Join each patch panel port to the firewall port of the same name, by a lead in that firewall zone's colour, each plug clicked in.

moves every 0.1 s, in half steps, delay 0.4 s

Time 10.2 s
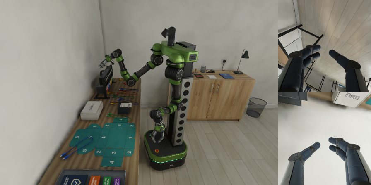C528 R397629645424560475531499405021t500480645i512519647m488519647e476675648 L537746492476588459593533516022t500520646i512481647m488481647e593706574

R502442500e500444500 L502442500e500444498
R502442500e500444500 L502442500e500444498
R504442500e500444500 L502444500e500444498
R504442500e500444500 L502442500e500444498
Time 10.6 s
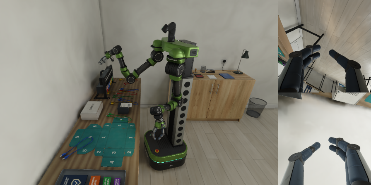C528 R397620645424560475531499405021t500480645i512519647m488519647e476666648 L537738492476588459593533516022t500520646i512481647m488481647e593697574

R504442500e500444500 L502444500e500444498
R502442500e500442500 L502442502e500444498
R502442502e500444500 L502444500e500444498
R502442502e500444500 L502442500e500444498
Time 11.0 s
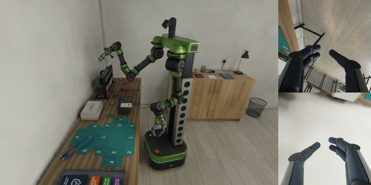C528 R397611645424560475531499405021t500480645i512519647m488519647e476657648 L537728492476588459593533516022t500520646i512481647m488481647e593688574

R502442502e500444500 L502442500e498444498
R502442500e500444500 L502442500e500444498
R504442500e500444500 L502444500e500444498
R504444500e502444500 L502446500e500444498
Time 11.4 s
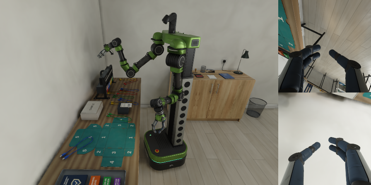C528 R397602645424560475531499405021t500480645i512519647m488519647e476648648 L537720492476588459593533516022t500520646i512481647m488481647e593679574

R504444500e502444500 L502444500e500444498
R502444500e502444500 L502444500e500444498
R502442500e500444500 L502444502e500444498
R502442500e500444500 L502442502e500444498
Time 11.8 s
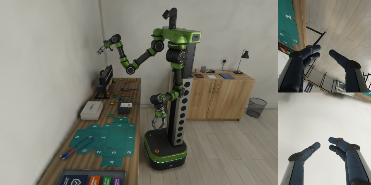C528 R397593645424560475531499405021t500480645i512519647m488519647e476639648 L537710492476588459593533516022t500520646i512481647m488481647e593670574

R502442500e500444500 L502442500e500444498
R504446500e502446500 L502446500e500444498
R504452500e506452500 L502454500e500444498
R504462500e508460502 L502464500e500450500
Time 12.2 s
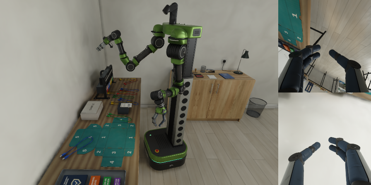C528 R397585645424560475531499405021t500480645i512519647m488519647e476630648 L537702492476588459593533516022t500520646i512481647m488481647e593661574

R502472502e506470500 L502472500e500464498
R502482502
hold
R502494500
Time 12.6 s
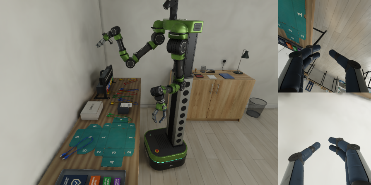C528 R397576645424560475531499405021t500480645i512519647m488519647e477622648 L537693492476588459593533516022t500520646i512481647m488481647e593652574

hold
hold
hold
R522510503500502498500
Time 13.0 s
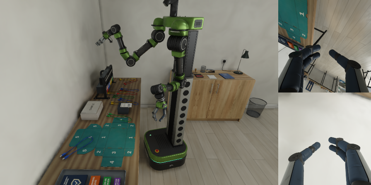C528 R397573645424560475531499405021t500480645i512519647m488519647e477618648 L537690492476588459593533516022t500520646i512481647m488481647e593648574

R542524508502504494500
R565544512503506488500
R581558515503506486500
R591576519505508486500
R591590523509508486500
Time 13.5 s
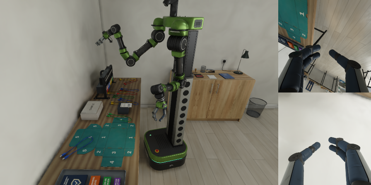C528 R398573645424560475531499405021t500480645i512519647m488519647e478618648 L537690492476588459593533516022t500520646i512481647m488481647e593648574

R580606529509508484500
R564618534507508480500
R544626539504510474500
R528632540502512470500
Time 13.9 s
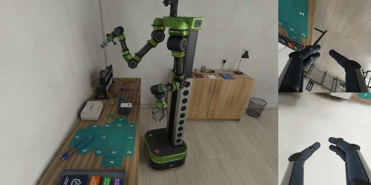C528 R409581647427565478527498404021t500480645i512519647m488519647e484625648 L537690492476588459593533516022t500520646i512481647m488481647e593648574

R520634541502512472500
R516636541502510474500
R516636541503508476500
R516636539503508478500 L502498500
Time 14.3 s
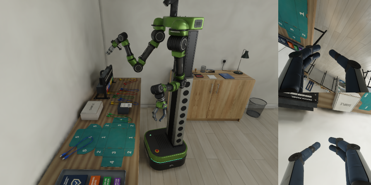C528 R420600652433573484523500403021t500480645i512519647m488519647e498636651 L537690492476588459593533516022t500520646i512481647m488481647e593648574

R516636541505508478500
R516636539505508480500
R514636541503508478500
R514636541503508478500
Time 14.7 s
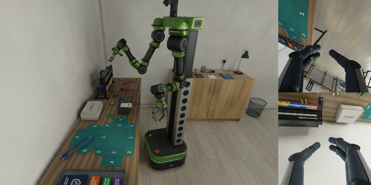C528 R423622659444582489517498401021t500480645i512519647m488519647e509643656 L537690492476588459593533516022t500520646i512481647m488481647e593648574

R514636541503508478500
R516636541503506480500
R516636539503506480500
R516636539503506480500
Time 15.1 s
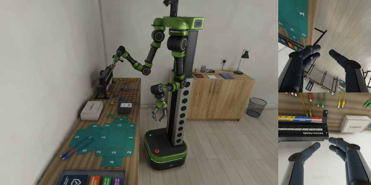C528 R425644665454588493512499401021t500480645i512519647m488519647e520647659 L537690492476588459593533516022t500520646i512481647m488481647e593648574

R514636541503506480500
R514636541503506478500
R514636541503506478500
R514634539503506480500
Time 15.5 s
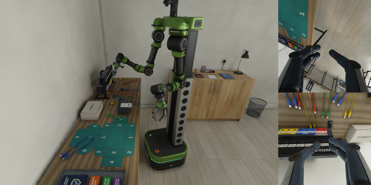C528 R427666672464593496509499400021t500480645i512519647m488519647e527649660 L537690492476588459593533516022t500520646i512481647m488481647e593648574

R512630535501506480500
R512624529501506482500
R509610521501504484500
R507596514501504486500
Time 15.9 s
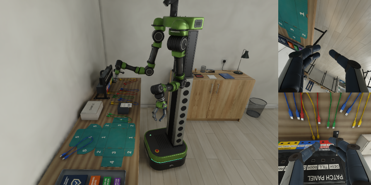C528 R429688678476597498505500400021t500480645i512519647m488519647e528650661 L537690492476588459593533516022t500520646i512481647m488481647e593648574

R504578508501502488500
R502562504501502490500
R502540500
hold
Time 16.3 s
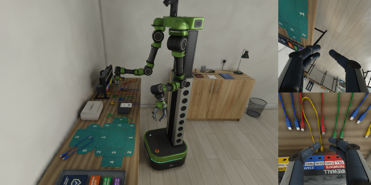C528 R431709683486599500502500400021t500480645i512519647m488519647e525649662 L537690492476588459593533516022t500520646i512481647m488481647e593648574

hold
hold
hold
hold
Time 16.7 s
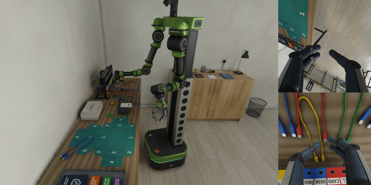C528 R431720685492600500501500400021t500480645i512519647m488519647e520647663 L537690492476588459593533516022t500520646i512481647m488481647e593648574

hold
R504514498498502500500
R508530496496502500500
R510544497494502500500
R510548497494502502500
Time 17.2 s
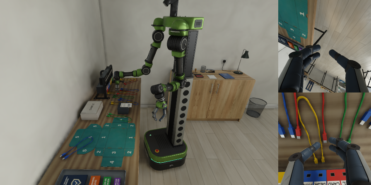C528 R431721684493600500501500400021t500480645i512519647m488519647e520647663 L537690492476588459593533516022t500520646i512481647m488481647e593648574

R506544496
R504536496
R502522494
R503512490500498500500
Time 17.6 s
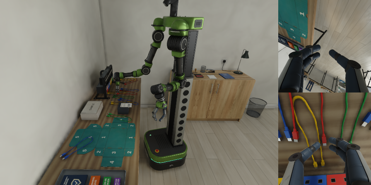C528 R432726684493600498500498400021t500480645i512519647m488519647e519647663 L537690492476588459593533516022t500520646i512481647m488481647e593648574

R501504486500488500500
R503502484500480500500
R503504488500480500500
R502506492
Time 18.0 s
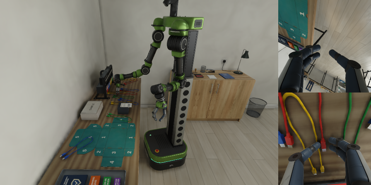C528 R433731683492600497499497400021t500480645i512519647m488519647e518647663 L537690492476588459593533516022t500520646i512481647m488481647e593648574

R502510496
R502510498
R502508500
hold
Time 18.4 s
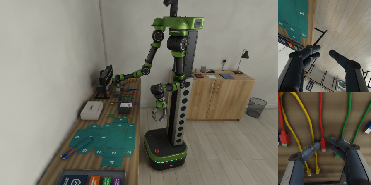C528 R433732681493600496508497400021t500480645i512519647m488519647e519647662 L537690492476588459593533516022t500520646i512481647m488481647e593648574

hold
hold
R502502500t500499501i500501500
R502498500
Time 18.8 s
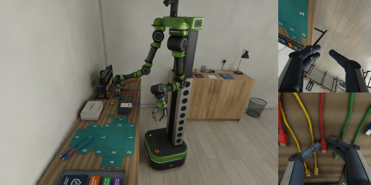C528 R433733681493600497509497400021t500480645i512519647m488519647e519647662 L537690492476588459593533516022t500520646i512481647m488481647e593648574

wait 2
Rt500499500
Rt500504500i500496500m500496500
Rt500505500i500495500m500495500
Rt500505500i500495500m500495500
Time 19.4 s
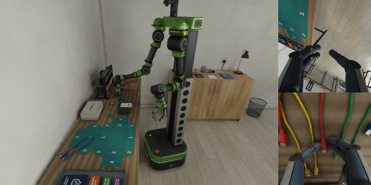C528 R433733681493600496509497400022t500480646i512519647m488519647e519647662 L537690492476588459593533516022t500520646i512481647m488481647e593648574

Rt500506500i500495500m500495500
Rt500505500i500495500m500495500
Rt500501500i500495500m500499500
Rt500502499i500499500m500498499
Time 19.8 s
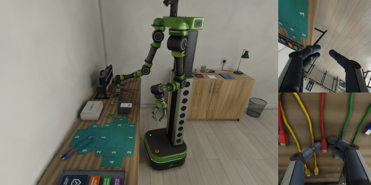C528 R433733681493600496509497400015t500483646i512516647m488515647e519647662 L537690492476588459593533516022t500520646i512481647m488481647e593648574

Rt500508497i500496498m500494498
Rt500513494i500492496m500490496
Rt500514494i500491496m500489496
Rt500511495i500493497m500490496
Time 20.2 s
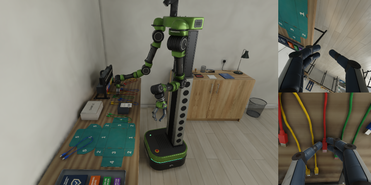C528 R433733681493600496509497400010t500486646i512512647m488513647e519647662 L537690492476588459593533516022t500520646i512481647m488481647e593648574

Rm500491496
hold
hold
R502494500 L502496500
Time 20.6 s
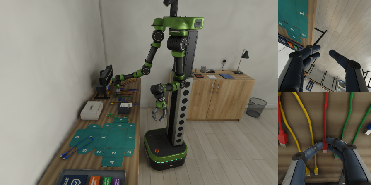C528 R433733681493600496509497401007t500488645i512512646m488513647e519647662 L537690492476588459593533516022t500520646i512481647m488481647e593648574

R502482500e498482500 L502484500e500482500
R502464500e498464500 L502464500e500464500
R500444500e498448500 L502446500e500448498
R500432500e502444500 L502432500e498444498
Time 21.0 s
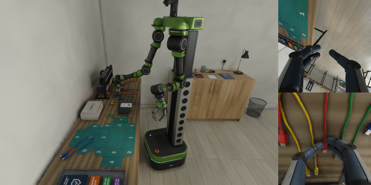C528 R433733681493600496509497401007t500488645i512512646m488513647e519647662 L537690492476588459593533516022t500520646i512481647m488481647e593648574

R502432500e502444500 L502432500e498444498
R502436500e500444500 L502438500e498444498
R502440500e498444500 L502442500e500444498
R502446500e496442500 L502448500e500444500
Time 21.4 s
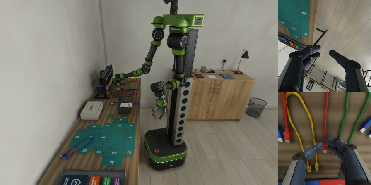C528 R433727681493600496509497400007t500488645i512512646m488513647e520643662 L537684492476588459593533516022t500520646i512481647m488481647e593644574

R502456500e492442500 L502458500e502444500
L502474500
hold
hold
